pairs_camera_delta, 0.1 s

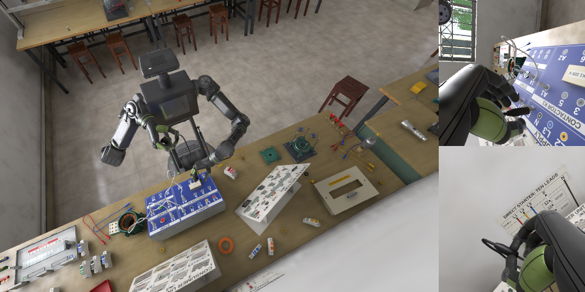R -147 -16 733, 97 23 9, -16 85 -50, 0, tips 17 36 106, 19 56 107, 6 45 63, -10 43 56, -22 42 51. L -96 169 1031, -13 92 37, 98 17 -8, 25, tips 15 -26 124, 21 -67 125, 4 -67 125, -13 -68 121, -28 -69 109. Base. Camera 2018, -4 -51 -86

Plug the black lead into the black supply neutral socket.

R: position x=+0 y=+0 z=+0 rotation rx=+0.0 ry=-0.1 rz=+0.0 thumb thumb_x=+1 thumb_y=+10 thumb_z=-5 index index_x=+2 index_y=-10 index_z=-5 middle middle_x=+0 middle_y=+0 middle_z=+0 ring ring_x=+0 ring_y=+0 ring_z=+0 little little_x=+1 little_y=+0 little_z=+0 | L: position x=+0 y=+5 z=-3 grip=-1 thumb thumb_x=+0 thumb_y=+0 thumb_z=+0 index index_x=+0 index_y=-1 index_z=+0 middle middle_x=+0 middle_y=-1 middle_z=+0 ring ring_x=+0 ring_y=+0 ring_z=+0 little little_x=+0 little_y=+0 little_z=+0 | base forward=+0 left=+0 turn_left=+0.0
